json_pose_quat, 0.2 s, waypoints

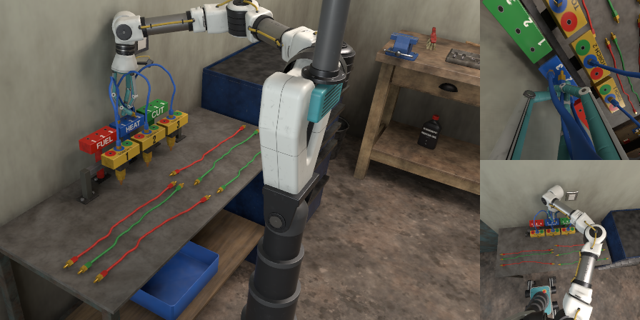R 697 -211 193, -1 11 -99, -41 90 10, 24, tips 0 11 196, -7 -20 192, 23 4 192. Base. Camera -289 876 929, 38 -76 -53, -87 -49 8
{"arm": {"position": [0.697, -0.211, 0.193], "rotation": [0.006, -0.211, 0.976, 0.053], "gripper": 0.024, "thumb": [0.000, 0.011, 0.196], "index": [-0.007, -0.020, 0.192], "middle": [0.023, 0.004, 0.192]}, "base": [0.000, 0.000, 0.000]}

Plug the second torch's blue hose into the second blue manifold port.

{"arm": {"position": [0.699, -0.208, 0.186], "rotation": [0.007, -0.212, 0.976, 0.055], "gripper": 0.007, "thumb": [0.000, 0.004, 0.199], "index": [-0.003, -0.001, 0.199], "middle": [0.003, -0.002, 0.199]}}
